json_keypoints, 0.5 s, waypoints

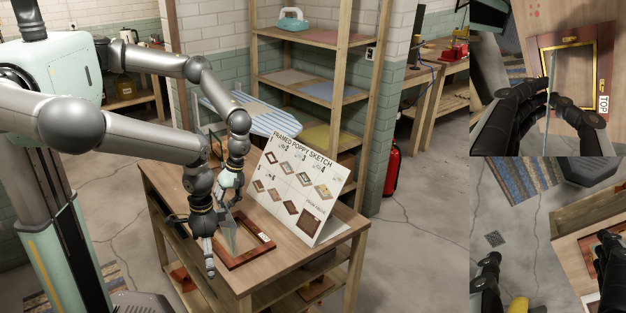R 525 -197 200, -1 0 -100, -36 93 1, 126, tips 0 -75 145, 23 74 147, 0 74 147, -23 74 147. L 520 83 143, -23 -13 -96, 86 44 -27, 0, tips 0 9 144, 23 -5 146, 0 -5 146, -23 -5 147. Base. Camera 751 -869 878, -17 86 -48, 99 16 -5
{"right": {"points": [525.8, -196.9, 320.2, 551.4, -264.7, 199.8, 498.3, -128.6, 200.5], "thumb": [0.0, -75.3, 145.1], "index": [23.0, 73.6, 146.7], "middle": [0.0, 73.6, 146.7], "ring": [-23.0, 73.6, 146.7]}, "left": {"points": [547.8, 98.1, 258.5, 528.2, 87.2, 140.2, 511.1, 78.4, 145.5], "thumb": [0.0, 9.1, 144.4], "index": [23.0, -5.2, 146.4], "middle": [0.0, -5.1, 146.4], "ring": [-23.0, -4.9, 146.7]}, "base": [0.0, 0.0, 0.000]}

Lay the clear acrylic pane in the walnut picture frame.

{"right": {"points": [525.6, -196.6, 320.3, 551.3, -264.5, 200.1, 498.2, -128.4, 200.6]}, "left": {"points": [516.4, 86.2, 252.1, 499.6, 71.9, 133.7, 484.7, 59.7, 139.0], "thumb": [0.0, -8.4, 135.4], "index": [23.0, 4.7, 141.9], "middle": [0.0, 4.8, 141.9], "ring": [-23.0, 5.3, 142.1]}}
